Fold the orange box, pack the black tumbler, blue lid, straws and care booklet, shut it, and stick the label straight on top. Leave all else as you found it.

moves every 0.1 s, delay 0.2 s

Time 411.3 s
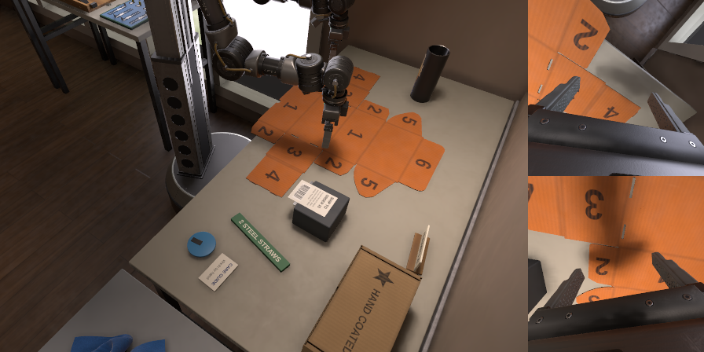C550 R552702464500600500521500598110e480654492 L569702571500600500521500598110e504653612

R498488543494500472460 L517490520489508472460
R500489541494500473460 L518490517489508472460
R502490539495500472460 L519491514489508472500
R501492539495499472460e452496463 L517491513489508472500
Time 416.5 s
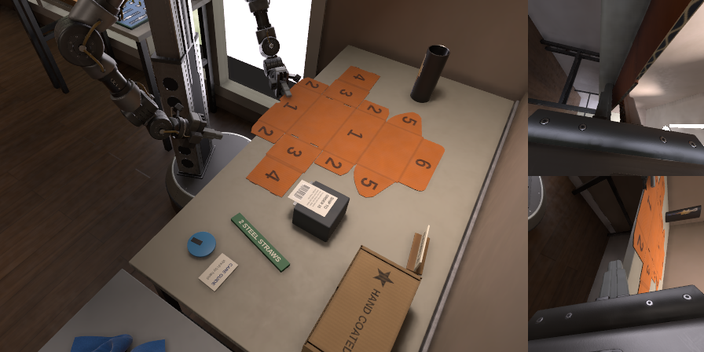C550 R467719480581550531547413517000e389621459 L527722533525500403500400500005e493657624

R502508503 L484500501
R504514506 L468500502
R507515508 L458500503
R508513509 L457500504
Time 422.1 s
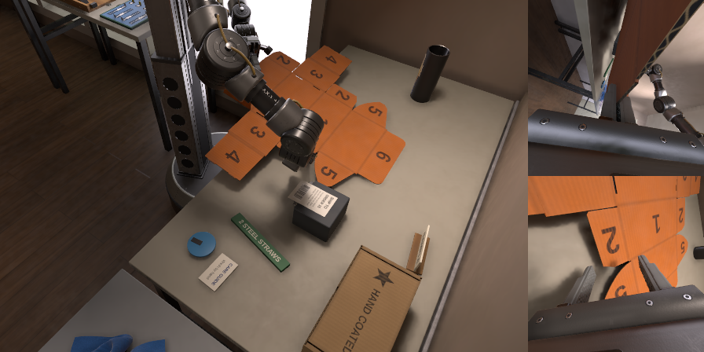C550 R531703445517573566554437555070e479614426 L498696539524515404516402488003e467653659

R501519509
R503517510
R508510516 L500499500
R512502519499501500460
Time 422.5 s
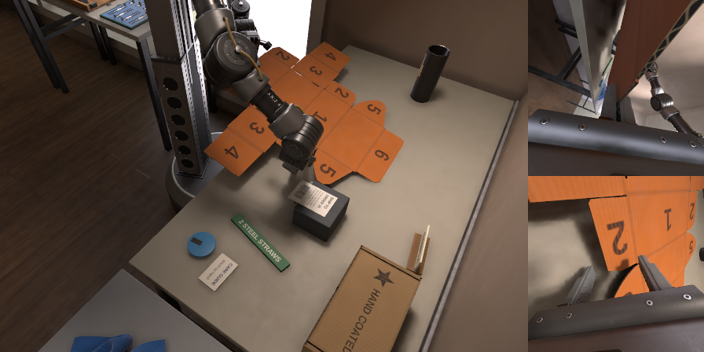C550 R532711449517573566554437555070e482618431 L497693539524516404517402488003e466652661

R509494512499501500460
R503488500500500500460
R501485495500500500460
R501486496500500500462
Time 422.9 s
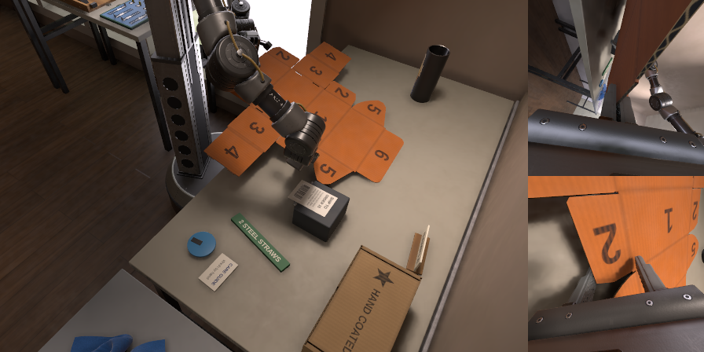C550 R535712455518573565555437556053e482620433 L497693539524516404517402488003e466652661

R500490498500500500500 L499500499
R501494498
R501496498
R500496498
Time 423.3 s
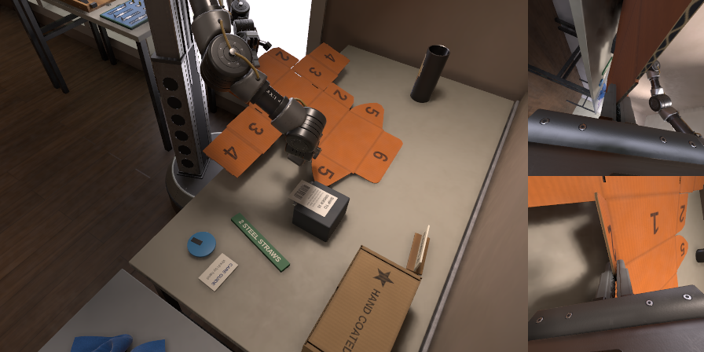C550 R536707454518573566554437555005e480618430 L497693539523516404518402488003e466653660

R500496499
R500496499
hold
hold
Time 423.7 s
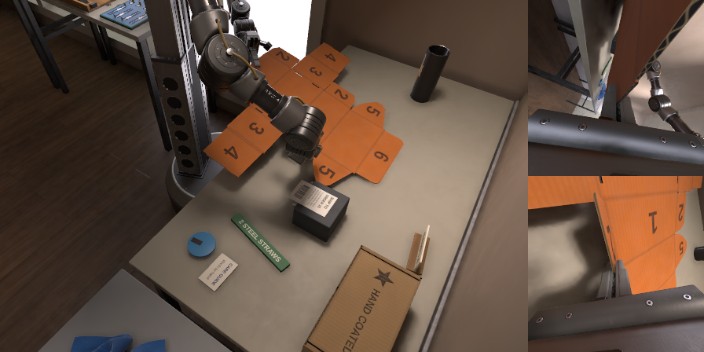C550 R536706454519573566555437554002e478617429 L497692539523515404517402489003e466653660

hold
R499498498495498490500 L502513501499500497500
R500496497490498480500 L503526500497500495500
R498493497487498473500 L504533499496500494500
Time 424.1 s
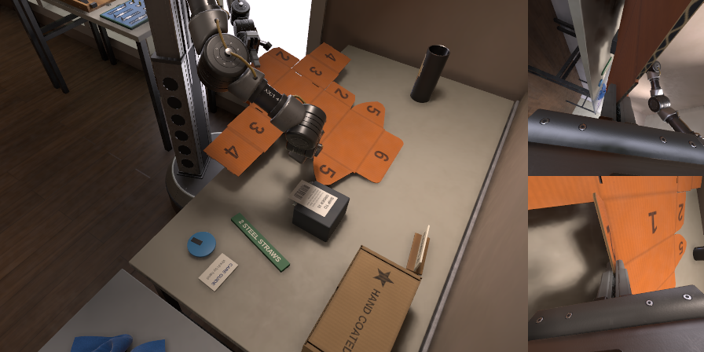C550 R537705454519573566555437554002e478617429 L497692539524515404517402489003e466653660

R497493498487498472500 L504532497497499494500
R496494499487497472500 L506532496497499494500
R496496501486497473500 L508533495496499494500
R495498502486496473500e462500502 L509533494496499494500
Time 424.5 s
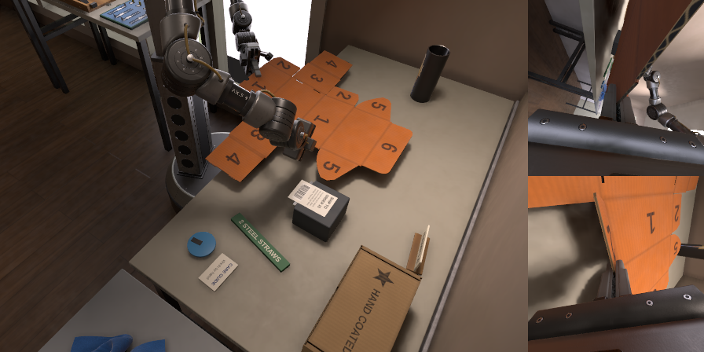C550 R537703453542573554535432564002e456618425 L498704538524509403511401493003e469655654

R493500503486495473500e468503505 L509531494496499494500
R490499505486495473500 L507525494497499495500
R487497507486494474500 L506517495498499497500
R484495507488491474500 L503508497499499498500
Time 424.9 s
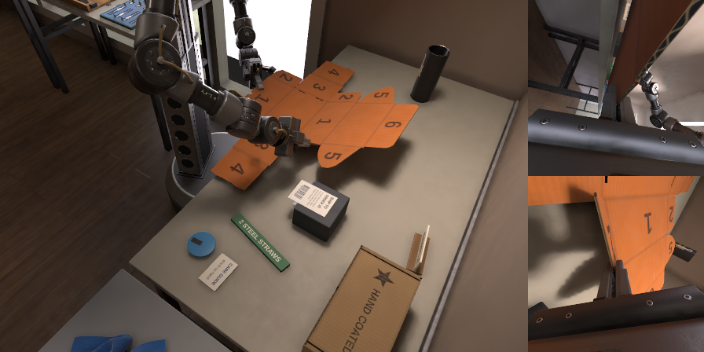C550 R536702453563564544513436575002e440618426 L501716537524503403504400498003e475658640

R483495507491488474500
R484497507492485475500
R485498506492482476500
R486500505492481477500
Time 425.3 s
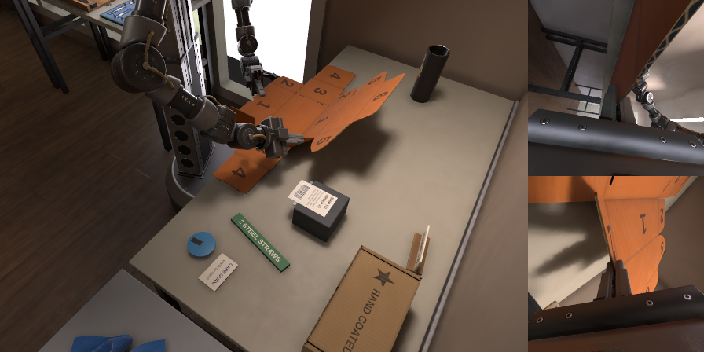C550 R530700456582540541482450585002e430622431 L502722536524500403500400500003e478659632

R486501505491480479500
R487501506489480479500
R488501506488480480500 L502500500
R488502506487480481500
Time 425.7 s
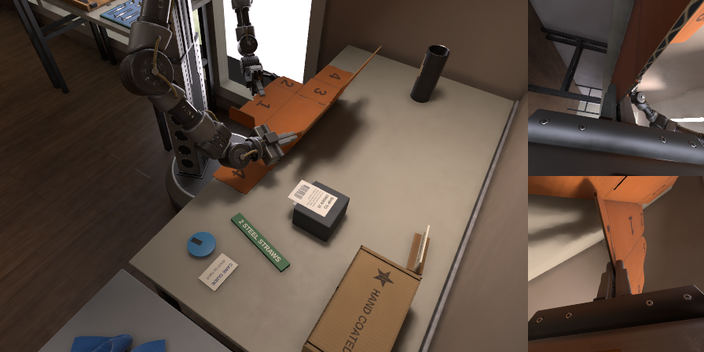C550 R525698458580516558449469580002e434628434 L502722535524500403500400500003e478659632

R488502505485481482500
R488503506483482482500
R488504507482484482500
R487504508481484481500
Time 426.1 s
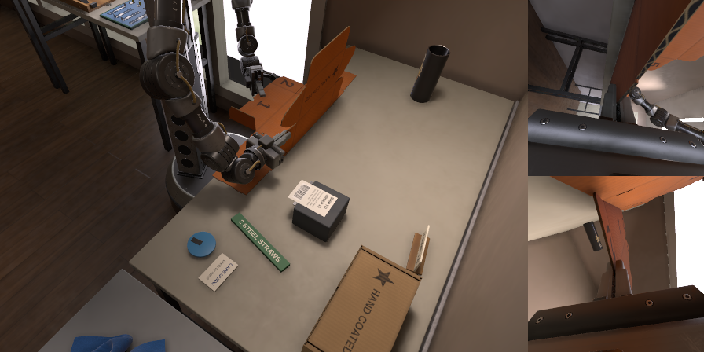C550 R520698461565504576424498565002e446630434 L503722535524500403500400500003e478659632

R488505508481485481500
R488506508480487481500
R487508509479489481500
R487510509478491480500
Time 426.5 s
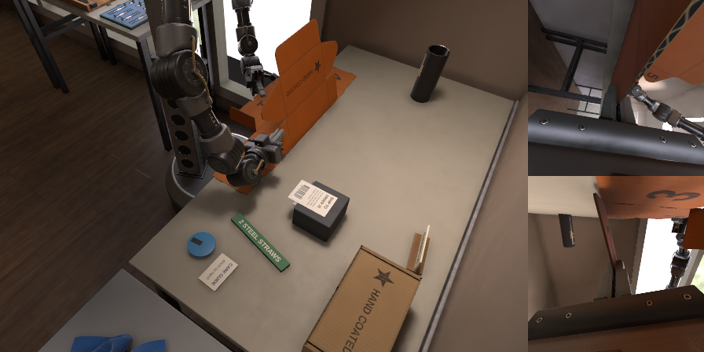C550 R515699464549509587416532544002e453626431 L503722535524500403500400500003e478659632

R487511508478492481500
R488512508477493481500
R489512507478493483500
R494509504485496489500
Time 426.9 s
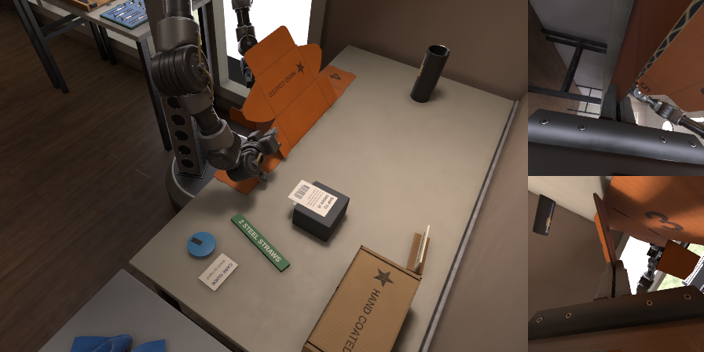C550 R510703468541522588425563520002e455620426 L503722535524500403499400500003e478659632

R498505501493499496500
R503501497503502506500
R508496493512504513500
R511492490517506517500
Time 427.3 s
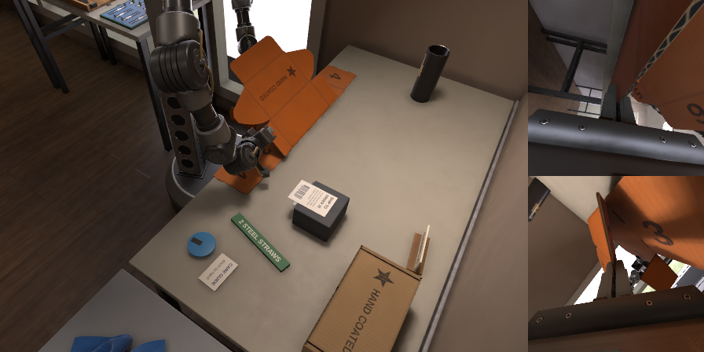C550 R507705470541530586435576504003e456616424 L503722535524500403499400500003e478659632

R512491489519508518500
R513492489519509519500
R514493489518510519500 L500500502
R514495490518512519500
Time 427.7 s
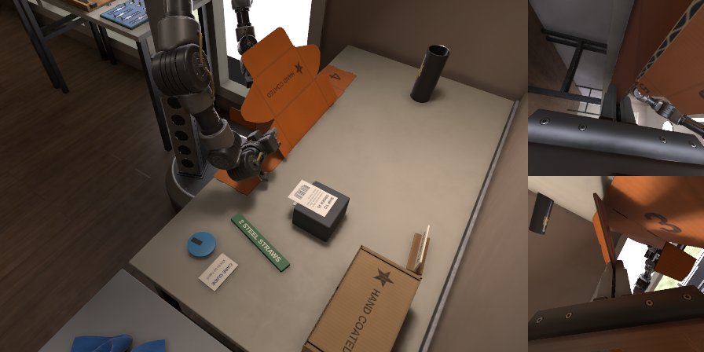C550 R511702467541520589422558523002e456621427 L503722535524500403499400500003e478659632

R513496490517514518511
R510498493513512514500
R507499495508509511500
R506499496506507508500
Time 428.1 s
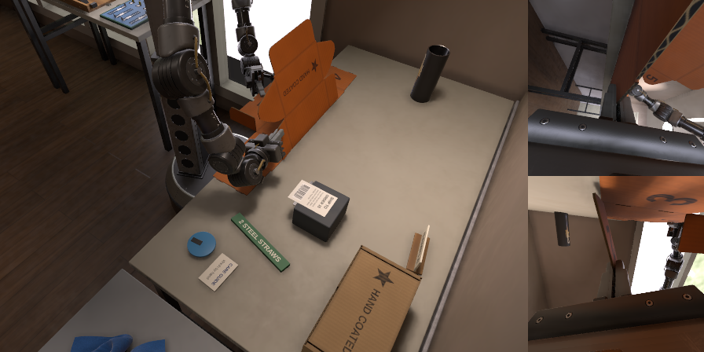C550 R515699464548510587416533543002e453627431 L503722535524500403499400500003e478659632

R505499497506507508500
R505499497506506507500
R504500498504505507500
R504502499500504508500
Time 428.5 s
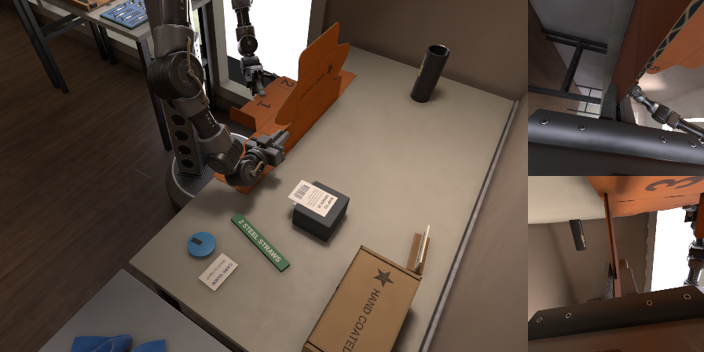C550 R518699461558507581419513557013e450628433 L503722535524500403500400500003e478659632

R503504499495503510500
R503507499489501512500
R502509499484500515500
R501510499482500516500e503467476 L500500500500499500500
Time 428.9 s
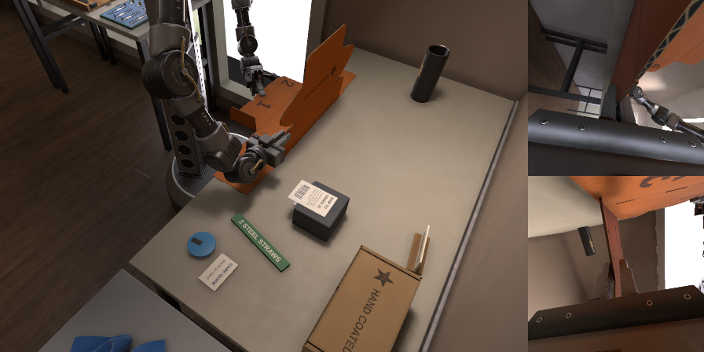C550 R520700461562513578422503562013e447626431 L503722535524500403500400500003e478659632

R500509499483501515500e504470480
R499506499489501510500
R499502500495500505500
hold
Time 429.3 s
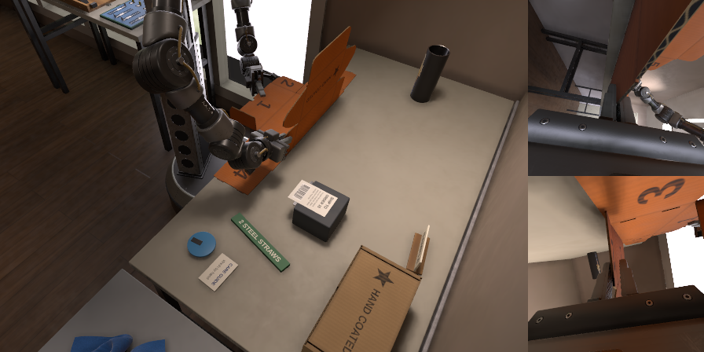C550 R521703460557542571422501562013e448614422 L503722535525500403500400500003e478659632

R500500500
hold
R500500500500500500497 L500499500500500500508
R500500500500500500496
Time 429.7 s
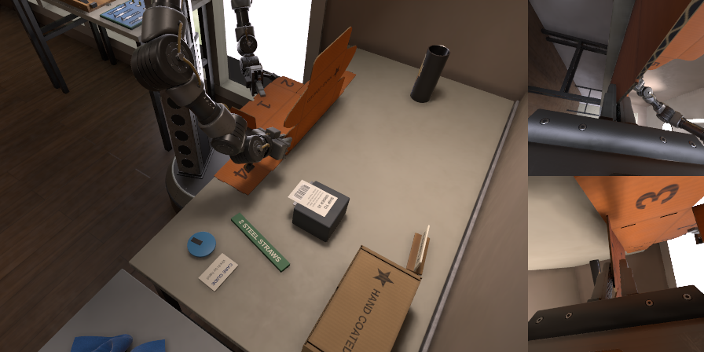C550 R520704460555547569422500562013e448612421 L503722535525500403500400500003e478659632

hold
R500500501500500500497 L500500500
hold
hold
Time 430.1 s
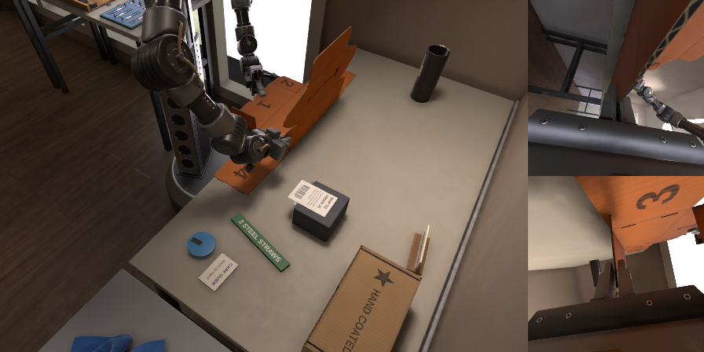C550 R520704460555547569422500562004e448612421 L503722535525500403500400500003e478659632

R499500501500504500500 L500496499502500504500
R497500503500512500500 L501489499507500512500
R495500505498518502500 L501483499512500518500
R494501506495521505500 L503481499513500520500
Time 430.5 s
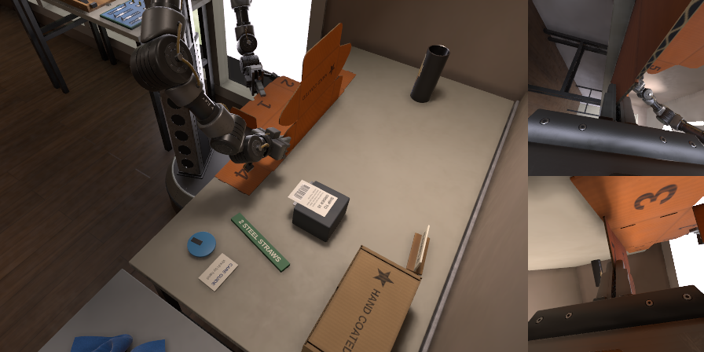C550 R520704460557547567424500565003e447612421 L503721535525503403504400497003e477659633

R495501506494522508500 L504481498513500521500
R496501505493522510500 L506482496514500521500
R497501505494521511500 L508483494515500521508
R497501506495520511500 L509485494515500521500
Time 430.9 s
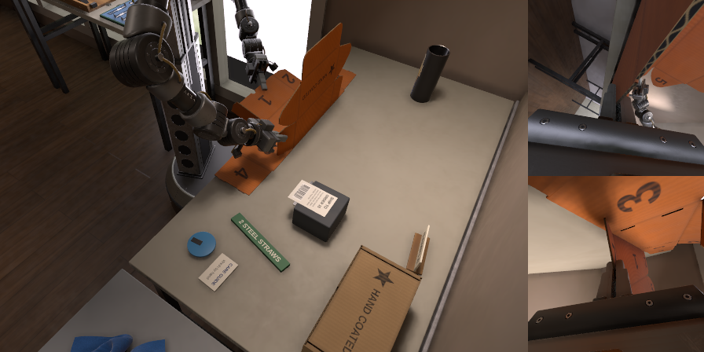C550 R518704462570555545447500585003e438611422 L504713535521527406530407480004e473657647

R497501508496520511500 L510486494515500522500
R497501508496521512500 L511487492515500522508
R497502508497521513500 L512488491515501522500
R498502509498520513500 L514489490514501521500
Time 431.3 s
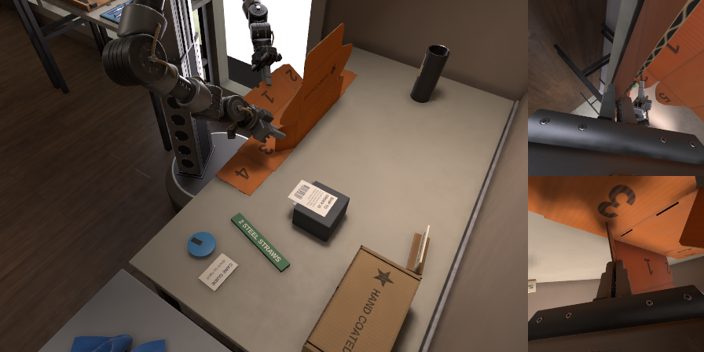C550 R517704465571568520473500596003e433612423 L507707533510549413554424464005e476656650

R499502509499520512500 L514491489514501521500
R500501509500520511500 L514492488514501522500
R500501510501521509500e507520514 L515493489514501521500
R502500510501521505500e505524519 L514495490514501520500
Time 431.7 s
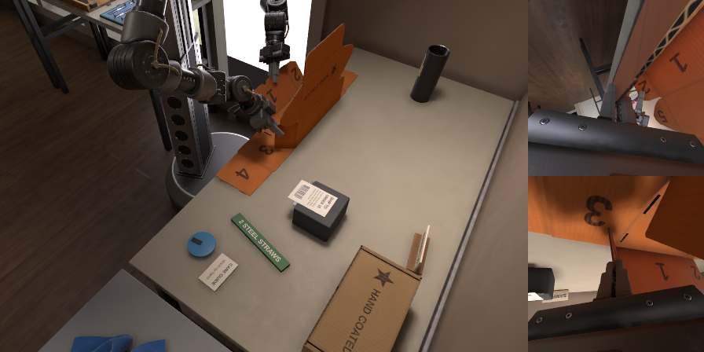C550 R516705467561579498503500600003e433618426 L512702529494565424572450451005e490657643

R503501510500522502500e501531527 L511497492511501515500
R503500510500523501500 L505498495506500509500
R502501509500519501500 L500500498
R501501506500510500500
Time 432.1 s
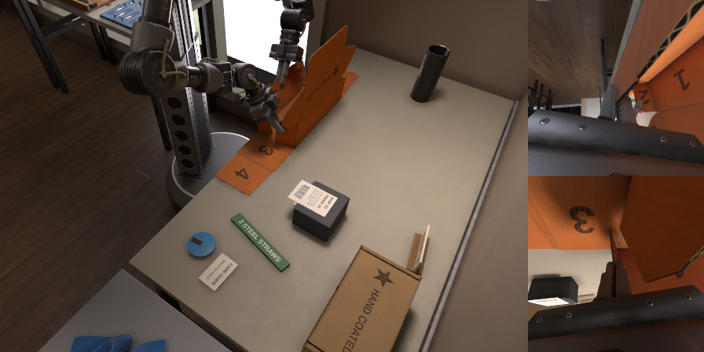C550 R517705470554583484529500596003e434627434 L517700526479573435579474445004e506654628

R500501503
hold
hold
R500501504500502500500
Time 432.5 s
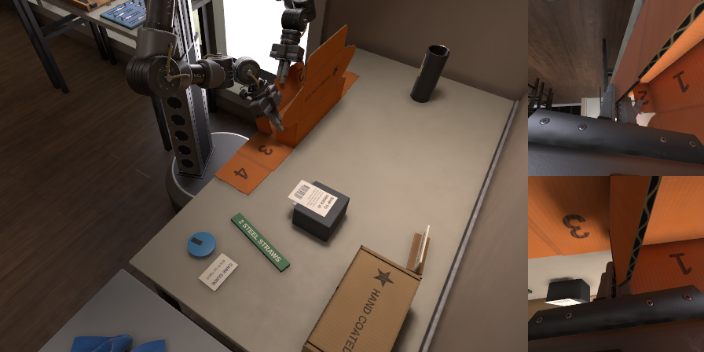C550 R517705472550583475545500589003e434635442 L517700526478574436580476445004e508654627

R498501508500505500523 L499500499500501501507
R498501508
hold
R500500500500500501500
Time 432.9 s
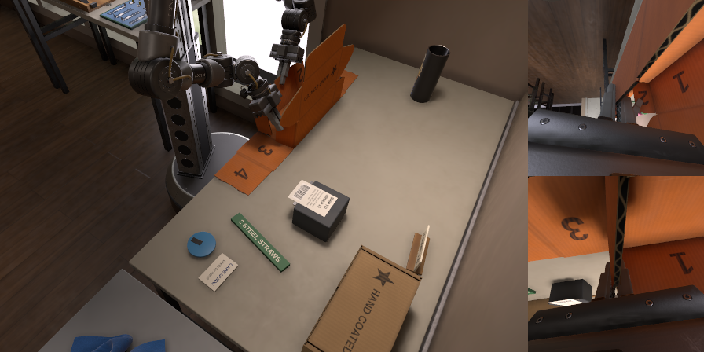C550 R516705474549583473549500587013e435637445 L517700526478574436580477445004e508654627

L500501499501500502500
L504500497503500506500
L508500494507500510500
L511499492509500513500
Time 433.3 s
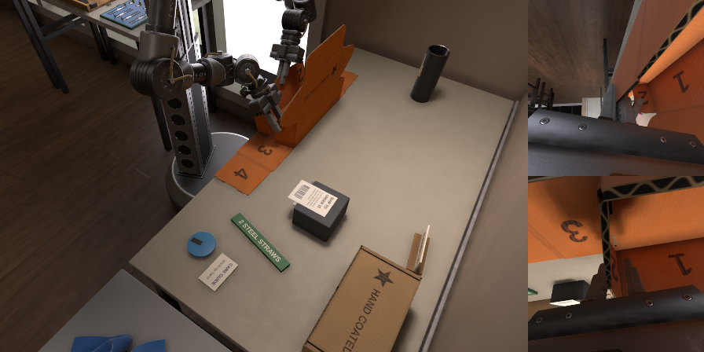C550 R516705474548583473549500587026e435639447 L517700525477574437580478445004e508654627

L511499492510500514500
L510498493510500514500e535479471
R500501500 L509498494509500512500e535477474
R500502501 L507499497506500508500e524483483
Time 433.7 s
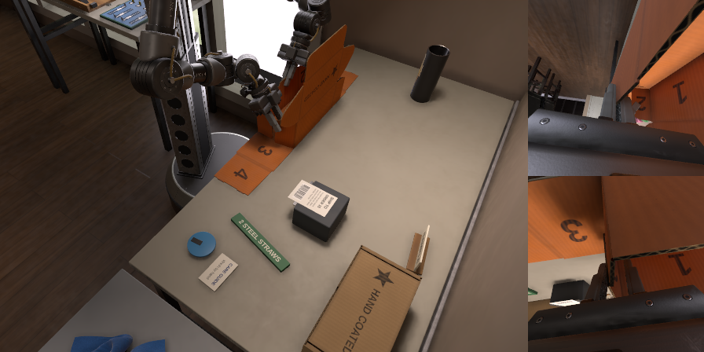C550 R516705474548583473549500587026e435639447 L521700523464575445582498443003e518649616

R500503501 L503500499
R500503501
hold
hold
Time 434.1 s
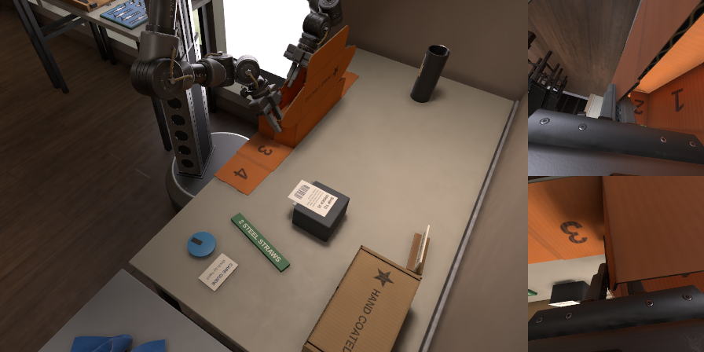C550 R516706474548583473549500587026e435639447 L523699521457575450582509443004e527643610

R500500500500500500497 L500500500
hold
hold
R500500500500500500497
hold
